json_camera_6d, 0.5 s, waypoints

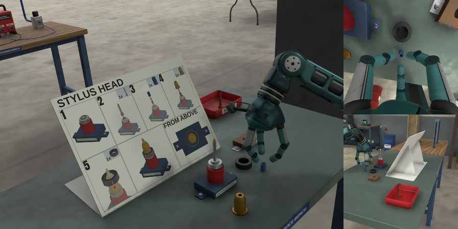R 242 106 978, 8 90 43, 88 -27 40, 32, tips 0 -24 152, 21 12 152, -21 12 152. Camera 1448, -8 -90 -43
{"arm": {"position": [0.242, 0.106, 0.978], "rotation": [-0.477, -0.344, 0.809, 0.876, -0.268, 0.402], "gripper": 0.032, "thumb": [0.000, -0.024, 0.152], "index": [0.021, 0.012, 0.152], "middle": [-0.021, 0.012, 0.152]}}

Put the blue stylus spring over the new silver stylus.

{"arm": {"position": [0.243, 0.116, 0.984], "rotation": [-0.477, -0.345, 0.808, 0.875, -0.269, 0.402], "gripper": 0.022, "thumb": [0.000, -0.022, 0.152], "index": [0.017, 0.010, 0.151], "middle": [-0.017, 0.010, 0.151]}}
